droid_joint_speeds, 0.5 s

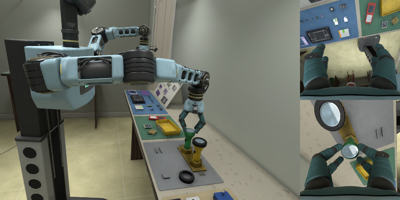R joints 100 9 -112 57 110 -79 -124, 580 -63 130, 0 0 -100, -98 22 0, 33, tips 19 -25 131, 19 25 131, -19 25 131, -19 -25 131. L joints 22 120 -6 110 -57 97 -75, 345 424 324, 0 0 -100, 0 -100 0, 112, tips 19 66 131, 19 -66 131, -19 -66 131, -19 66 131. Torso joints 724. Base. Camera 364 -744 467, 4 95 -31, 100 -2 7

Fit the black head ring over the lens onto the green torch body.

[-0.01, -0.01, 0.00, -0.01, 0.00, 0.00, 0.00, 0.78, 0.000, 0.005, 0.001, 0.000, -0.008, 0.002, 0.000, -0.010, 0.000, 0.000, 0.011, 0.000, 0.00, 0.00, 0.00, 0.00, 0.00, 0.00, 0.00, 0.00, 0.000, 0.000, 0.000, 0.000, 0.000, 0.000, 0.000, 0.000, 0.000, 0.000, 0.000, 0.000, 0.000, 0.000, 0.000, 0.000]
